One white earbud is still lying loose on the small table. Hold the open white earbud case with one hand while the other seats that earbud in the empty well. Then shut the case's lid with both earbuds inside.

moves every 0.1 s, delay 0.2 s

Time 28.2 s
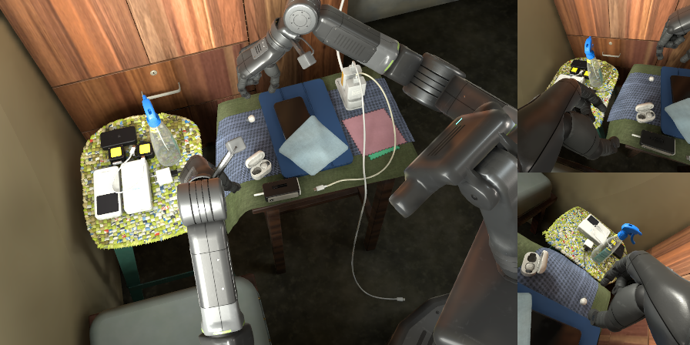C560 R482746440499600499403498477023t515521625i516572625m506544575r490540566l479539560e574725424 L468736384546583533569490429026t515482624i515426625m506456574r490460566l479461559e482731283

R492520504t500504499i500497499 L500535522514506488500t500499500i500497500m500500501r500500501
R493521503t501516497i501488497m500500498r500500498l500500498 L503538519514506487500t500499500
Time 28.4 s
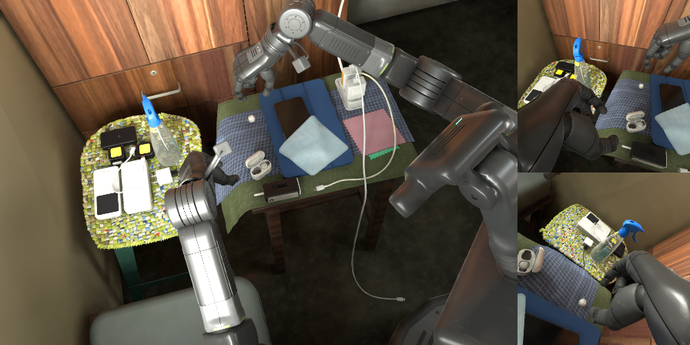C560 R481749441499600499403498477018t515523624i516567625m506544574r490540566l479539559e572725422 L467741389552577537566491426023t515481624i516429625m506456574r490460566l479461559e485736286

R493521503t500502500i500498500m500500501r500500501l500501500 L505539516513506488500
R494519502t499497501i499505502r500500501l500500501 L506539512511505490500
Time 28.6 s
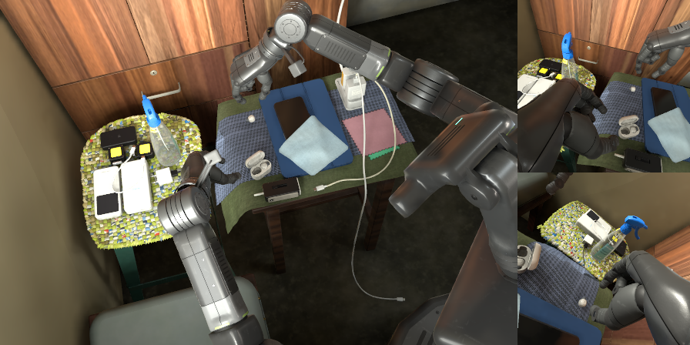C560 R479755442498600499403498477012t515527624i516565624m506544573r490540565l479539559e571726421 L468750394563566542561492421023t515480624i516427625m506456575r490460566l479461559e489740289

R495516502i499509502 L506534508508503493500
R497511501 L506525505505501496500
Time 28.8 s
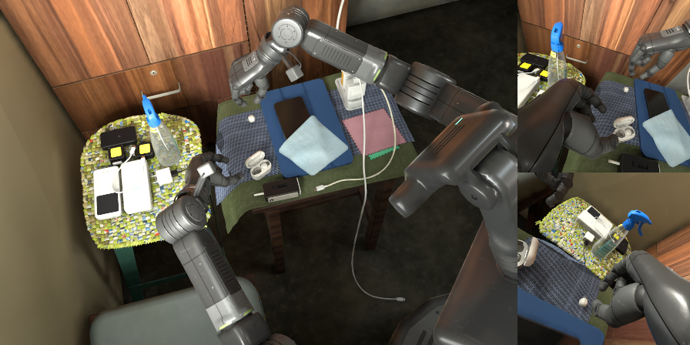C560 R477760443499600499403498477012t515528624i516565625m506544574r490540566l478539559e570727420 L470758397570557544557493418023t515480624i516427625m506456575r490460567l479461559e493743292

R499506500t500498500 L505516502
R500502499 L502507500
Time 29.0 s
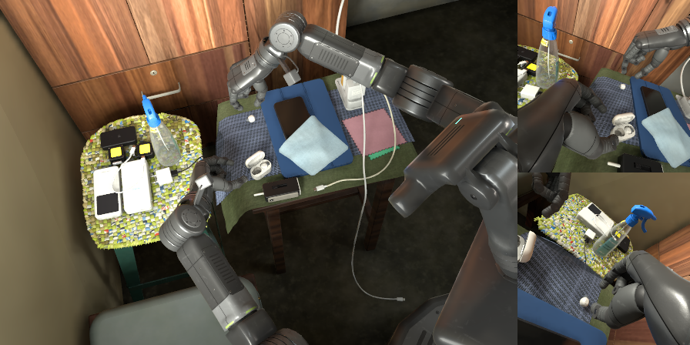C560 R476763444498600499403498477017t515525624i515569625m506544575r490540566l478539560e569727419 L471764399572553545556494417023t515480624i516427625m506456575r490460567l479461559e495745293

L501502499
hold
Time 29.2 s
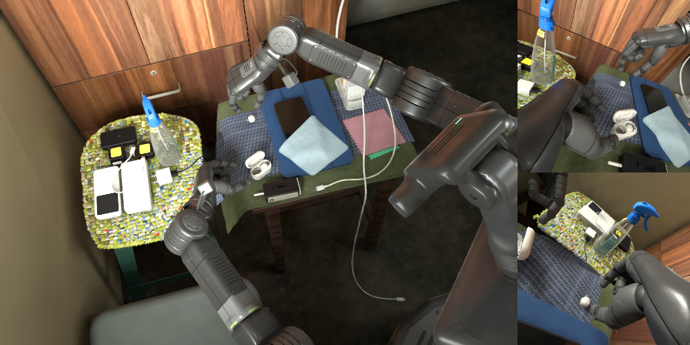C560 R476763444498600499403498477018t515524624i515569625m506544575r490540566l478539560e569728419 L471766399572552545556495417023t515480624i516427625m506456575r490460567l479461559e496746294

hold
hold
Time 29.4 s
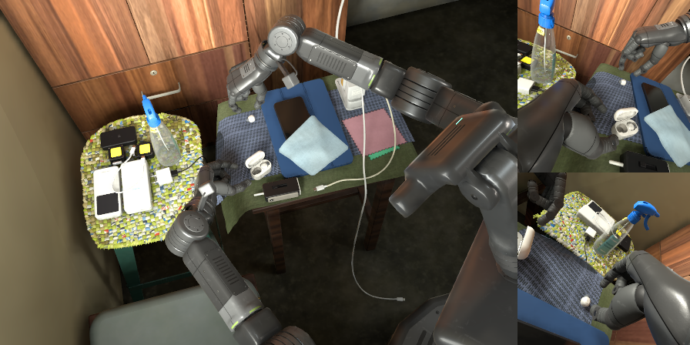C560 R476764444498600499403498477018t515524624i515569625m506544575r490540566l478539560e569728419 L471766399572552545556495417023t515480624i516427625m506456575r490460567l479461559e496746294

hold
L501497498
hold
L501497498
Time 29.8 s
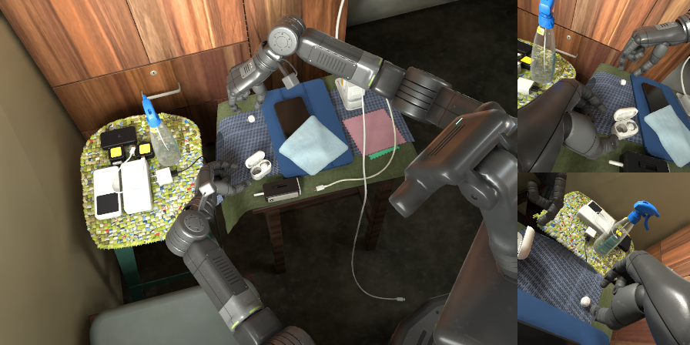C560 R476764444498600499403498477018t515524624i515569625m506544575r490540566l478539560e569728419 L471766399572553545556495417023t515480624i516427625m506456575r490460567l479461559e496746293

hold
hold
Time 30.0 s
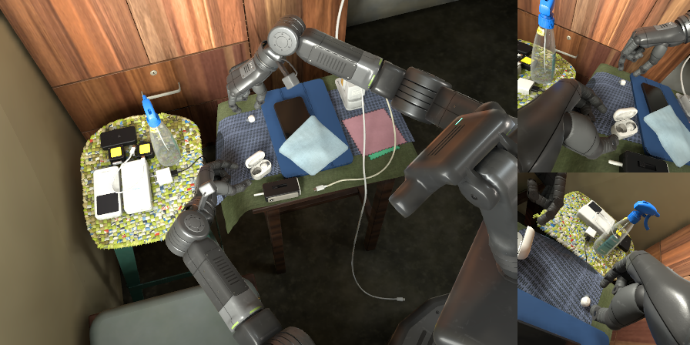C560 R476764444498600499403498477018t515524624i515569625m506544575r490540566l478539560e569728419 L471766399572553545556495417023t515480624i516427625m506456575r490460567l479461559e496746293

hold
R501506498 L506505502500501500500
R501515497501500499500 L511512505
R501521497 L516516508
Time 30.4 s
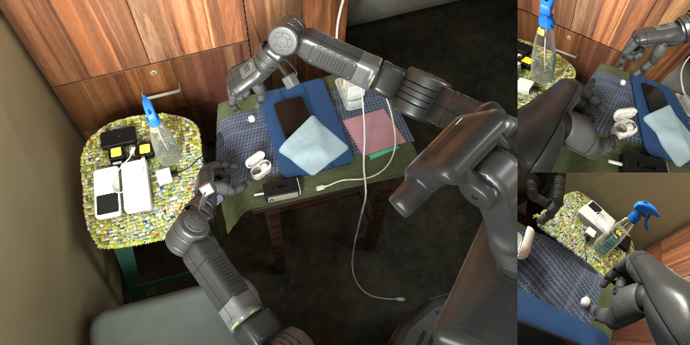C560 R476764444498600499403498477018t515524624i515569625m506544575r490540566l478539560e569728419 L471766399572553545556495417023t515480624i516427625m506456575r490460567l479461559e496746293

R501519498500500499500 L515514508
R501513498500500499500 L513508507
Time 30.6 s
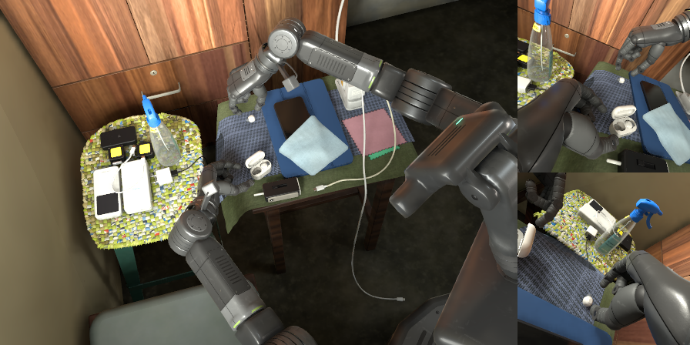C560 R476769443499600500403499477018t515524624i515569625m506544575r490540566l478539560e569730418 L475770400573552544555494417023t515480624i516427625m506456575r490460567l479461559e498747294

R500507498 L508504504
R500503498 L504501501
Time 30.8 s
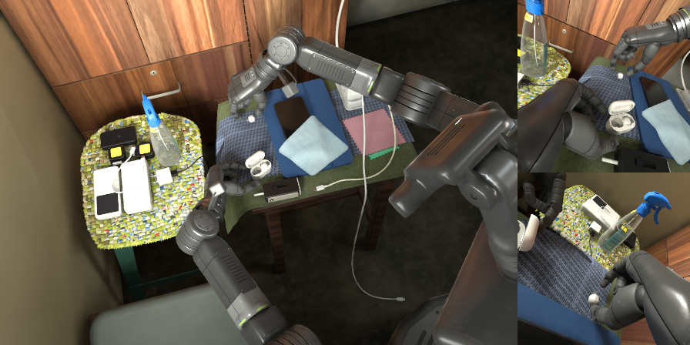C560 R476772443500600500403500477018t515524624i515569625m506544575r490540566l478539560e569730417 L477772402573552544555494417023t515480624i516427625m506456575r490460567l479461559e500749295

hold
hold
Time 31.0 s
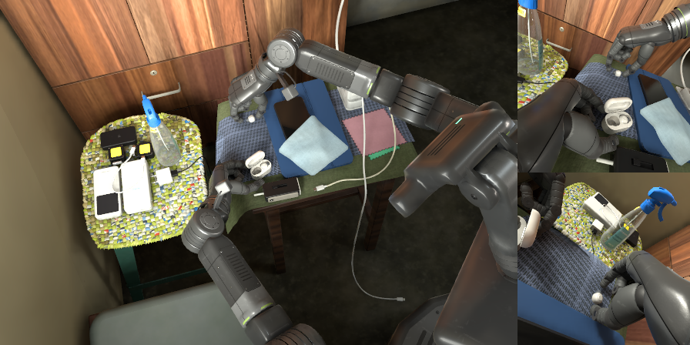C560 R476773443500600500403500477018t515524624i515569625m506544575r490540566l478539560e568731417 L478773403573553544555494417023t515480624i516427625m506456575r490460567l479461559e500749296

hold
R501499499
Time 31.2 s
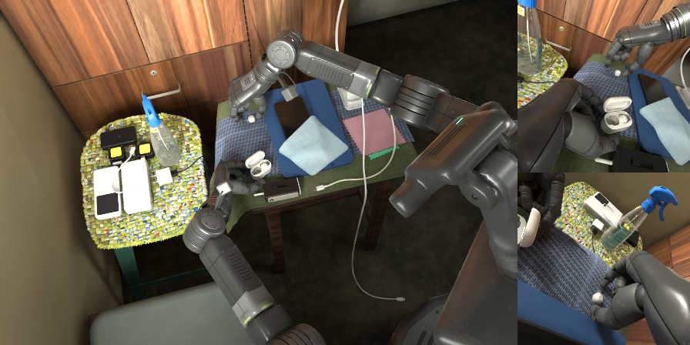C560 R476773443500600500403500477018t515524624i515569625m506544575r490540566l478539560e568731417 L479773403572553544555494417023t515480624i516427625m506456575r490460567l479461559e500749296

Rt501500500
Rt501503500i500498500 Lt500498500i500501500
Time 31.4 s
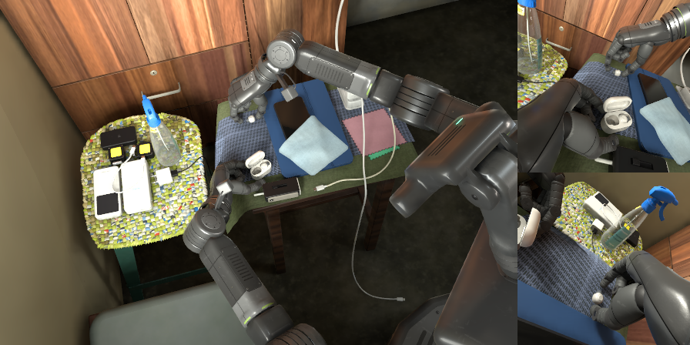C560 R476773443500600500403500477018t515524624i515569625m506544575r490540566l478539560e568731417 L479773403573553544555494417023t515480624i516427625m506456575r490460567l479461559e500749296

Rt501505500i500496500 Lt500495500i500504500
R502500499t500505500i500495500
Rt500505500i500495500 Lt499495500i499504500
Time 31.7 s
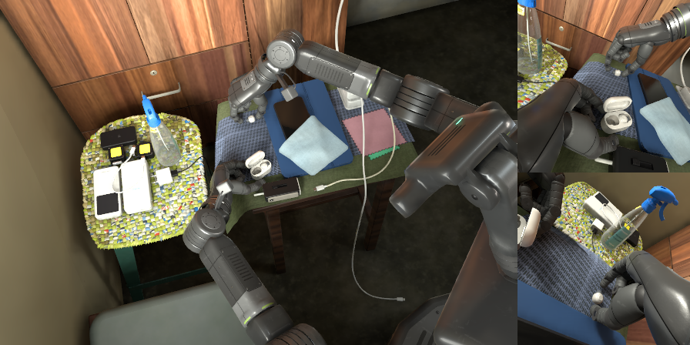C560 R476773443500600500403500477017t515524624i515568625m506544575r490540566l478539560e568731417 L479773403573553544555494417021t515478624i516428625m506456575r490460567l479461559e500749296

Rt500506500i500494500 Lt499496500i499504500
Ri500494500 Lt500496500i500504500
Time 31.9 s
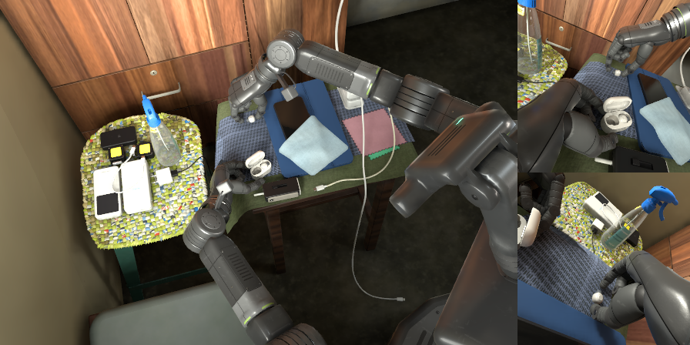C560 R477773443500600500403500477015t515526625i515567626m506544575r490540566l478539560e568731417 L479773403573553544555494417017t515475624i516430625m506456575r490460567l479461559e500749296

Rt500507500i500493500 Lt500496500i500504500
Rt500502499i501493499 Lt500499500i500501500
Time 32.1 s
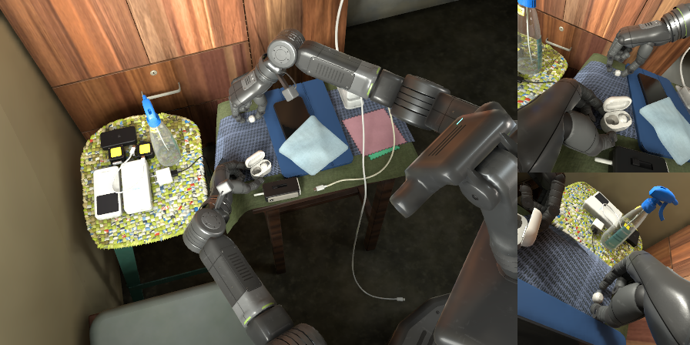C560 R477773443500600500403500477013t515526625i515564626m506544575r490540566l478539560e568731417 L479773403573553544555494417014t515473624i515432625m506457575r490460567l479461559e500749296

Ri501492499 Lt500496499i500505499m500500499r500500499
Rt500508498i501493498m500500499 Lt501492498i501509498m500500497r500500497l500500497
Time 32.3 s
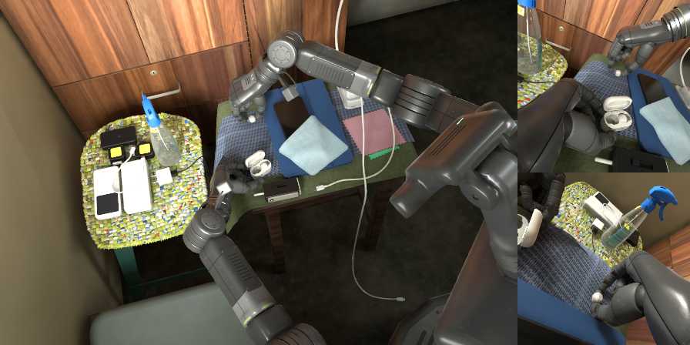C560 R477773443500600500403500477011t515527626i515562626m506544575r490540566l478539560e568731417 L479773403573553544555494417013t515472625i515432626m506457575r490460567l479461559e500749296

Rt501514497i502490497m500500497r500501498l501501498 Li501508498
Rt501515497i502489496r500500497 Lt500491498i501509498m500500497r500500497l501500497
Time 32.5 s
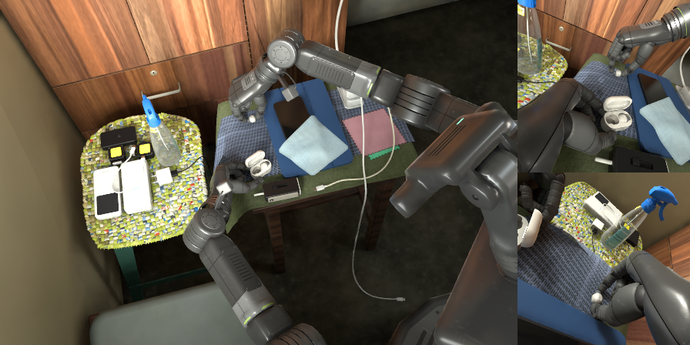C560 R476773443500600500403500477011t515526625i515560626m506544575r490540566l478539560e568731417 L479773403573553544555494417012t515472625i515433625m506457574r490460566l479461559e500749296

Rm500500497r500500497l501501497 Lm500500497r500500497l501499498
Rm500500497r500500497 Lm500500497r500500497l501499498
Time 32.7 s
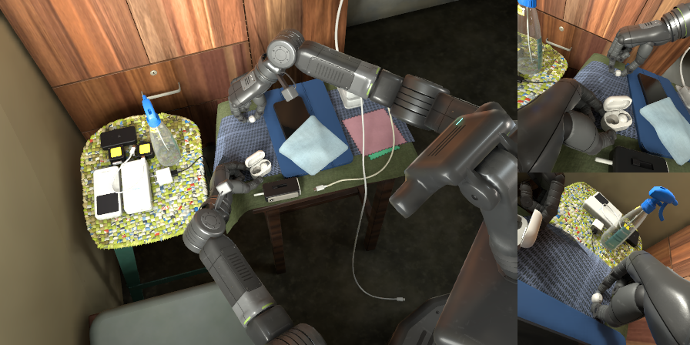C560 R476773443500600500403500477005t515531624i516557625m506544573r490541565l479539559e568731417 L479773403573553544555494417012t515472624i515434625m506456572r490460564l479461557e500749296

Rt501503499i500499500m500500497r500500497l500500498 Lt501491498m500500497r500500497l500500498
Rt501501500i500501501m500500497r500500497l500500498 Lm500500497r500500497l500500498
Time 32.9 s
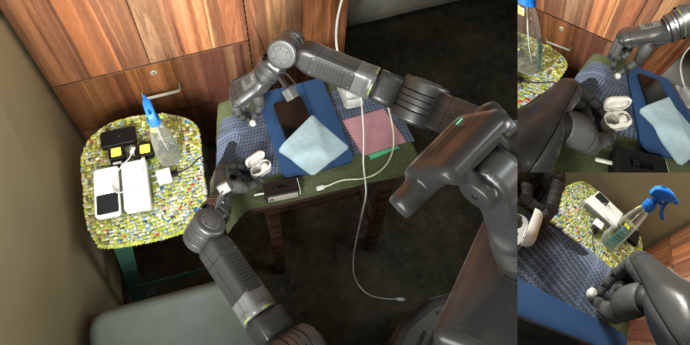C560 R477774443500600500403500477000t515538623i517550623m506544570r490540563l479540557e568731417 L479773403573553544555494417011t515472624i515434625m506456569r490460562l479460555e500749296

Rm500500497r500500497l500500498
Rt500499501i499501501m500500497r500501498l500501498 Lm500500497r500499497l500499498
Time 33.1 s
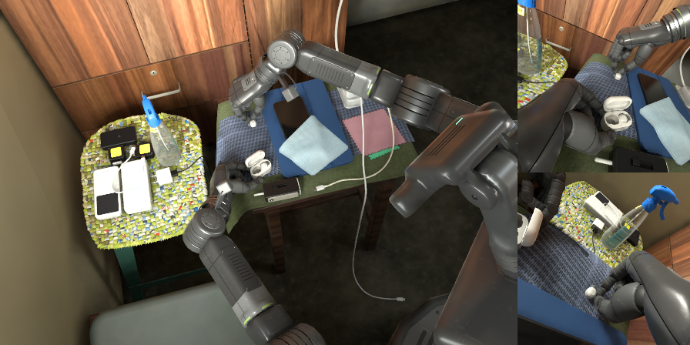C560 R477774443500600500403500477000t515538623i517551624m506544569r490540561l479540556e569731417 L479773403573553544555494417011t515472624i515434625m506456568r490460560l479460554e500749296

Rm500500499
Rt500501500 Lm500500497
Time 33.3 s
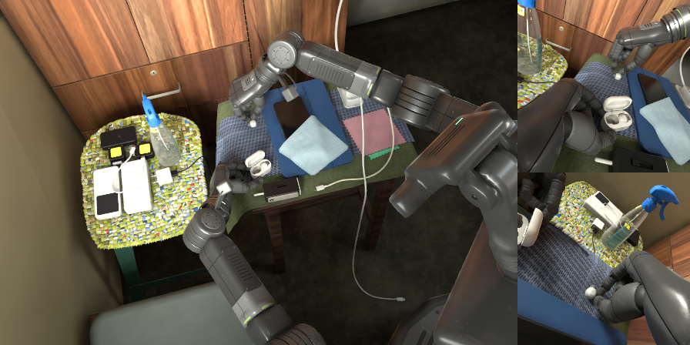C560 R477774443500600500403500477000t515538623i517552624m506544567r490540560l479540554e569731417 L479773403573553544555494417011t515472624i515434625m506456566r490460558l479460553e500749296

Ri500498500m500500501l500500501
Rt500502499i500498499 Lm500499498r499499499l500499499
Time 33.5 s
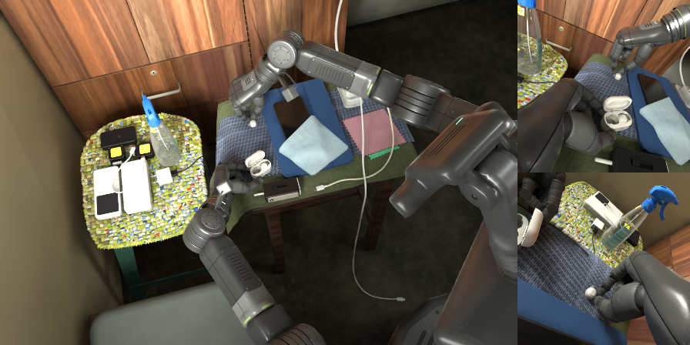C560 R477773443500600500403500477000t515538623i517552625m506544566r490541559l478541554e568731417 L479773403572553544555494417011t515472624i515434625m506456564r490459557l479459552e500749296

R500498499t501500500i500501500m500500502r500500501
R500497499t500493501i499509501m500500502r500500502l500500502
R500494499500501501500t500487501i498517501m500500502 Lr500498499
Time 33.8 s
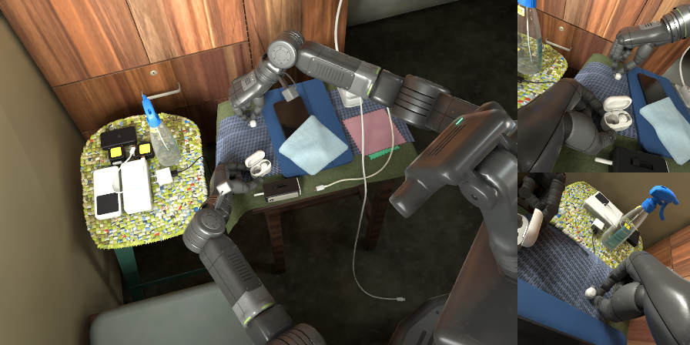C560 R477774443500600500403500477000t515538623i517551624m506544567r490541559l478541554e568731417 L479773403573553544555494417012t515472624i515434625m506456563r490459557l478459551e500749296

R501492499t500487501i499516501m500500502r500498504l501498504
R502490499500501501500i499511500m500500502
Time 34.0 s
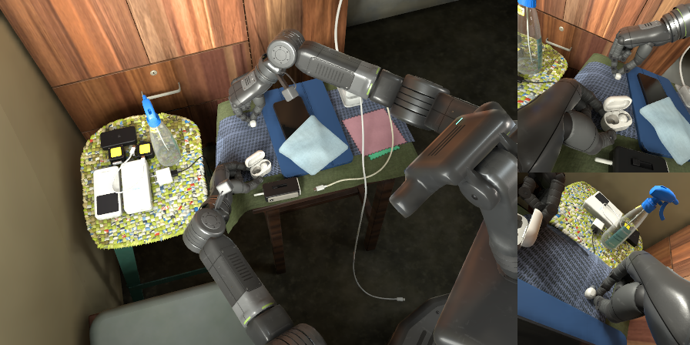C560 R476773443500600500403500477000t515535624i516556625m506544569r490541561l478541555e568731417 L479773403573553544555494417012t515472624i515434625m506455562r490458556l478458551e500749296

R502490497500501501500m500500502r500499503l501499503
R502491496500502501500m500500502
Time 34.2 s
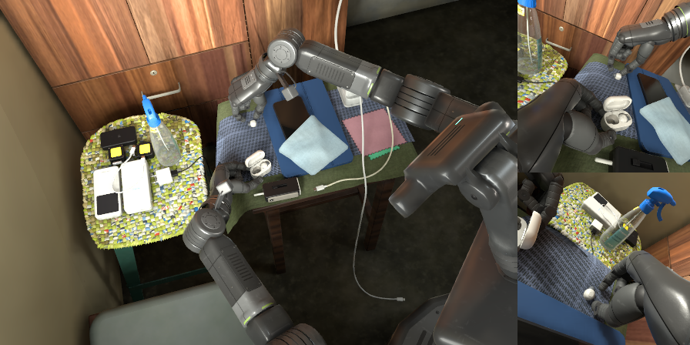C560 R477771443499600500402499478016t515525624i515568626m506544570r490539564l479539558e569731418 L479773403573553544555494417012t515472624i515434625m506455562r490457556l478458551e500749296

R502492494m500500502r500501501
R502493493500501501500m500500502r500501501
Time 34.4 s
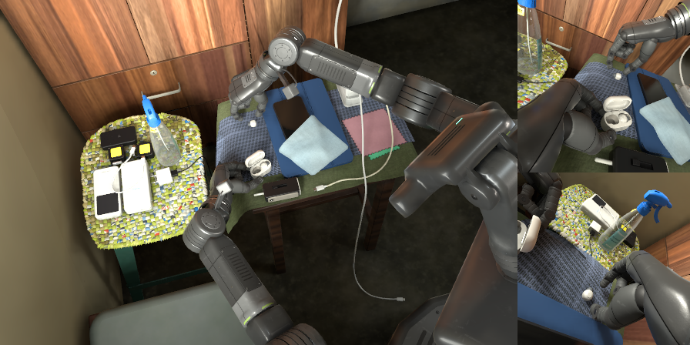C560 R477770443499600500402499479018t515524624i515570625m506544571r490539565l479539559e570731418 L479773403573553544555494417012t515472624i515434625m506455562r490457556l478458551e500749296

R503495492500501501500m500500502
R503498493
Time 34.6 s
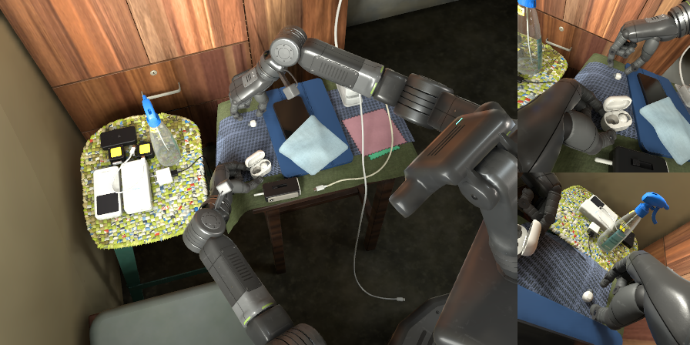C560 R477769442498600500402498480018t515524624i515570625m506544572r490540565l479539560e571732418 L479773403573553544555494417012t515472624i515434625m506455562r490457556l478458551e500749296

R502498494
hold
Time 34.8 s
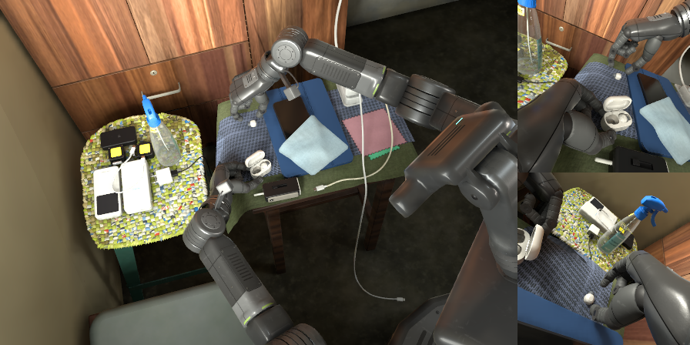C560 R478768440498600500402498481018t515524624i515570625m506544574r490540566l479539560e573733418 L479773403573553544555494417012t515472624i515434625m506455562r490457556l478458551e500749296

hold
hold
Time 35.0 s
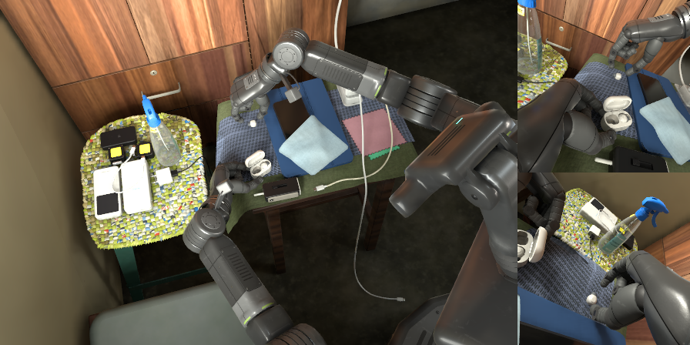C560 R477768439498600500402498481018t515524624i515570625m506544574r490540566l479539560e573733418 L479773403573553544555494417012t515472624i515434625m506455562r490457556l478458551e500749296

R501508499500501500500
R501516499
